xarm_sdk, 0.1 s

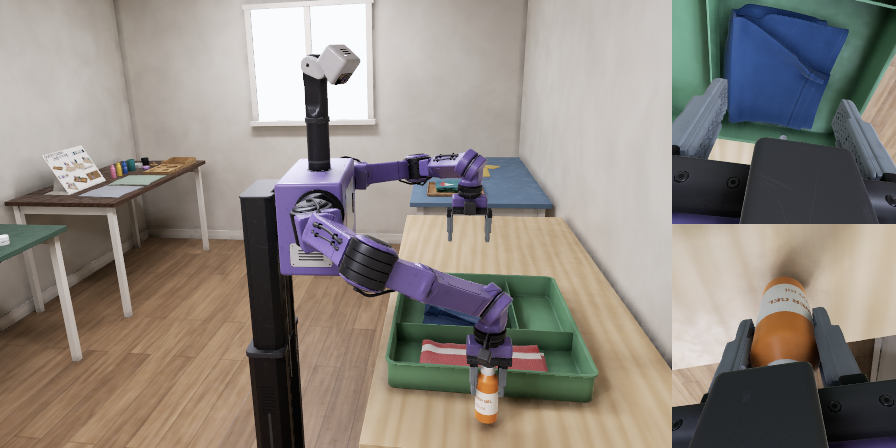R 465 -339 96, 0 0 -100, 100 -7 0, 49. L 462 94 312, 0 0 -100, -100 7 0, 94. Base. Camera 282 -1440 831, -13 95 -30, 99 12 -4
right.set_servo_cartesian([464.8, -339.3, 96.4, 179.8, 0.1, 85.9])
right.set_gripper_position(440)
left.set_servo_cartesian([462.2, 94.1, 311.6, -179.8, 0.0, -94.0])
left.set_gripper_position(846)
base.move(0.0, 0.0, 0.0)

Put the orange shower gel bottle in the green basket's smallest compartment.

right.set_servo_cartesian([466.1, -337.7, 145.2, 179.9, 0.1, 85.5])
right.set_gripper_position(397)
left.set_servo_cartesian([461.4, 94.4, 311.8, -179.7, 0.0, -94.0])
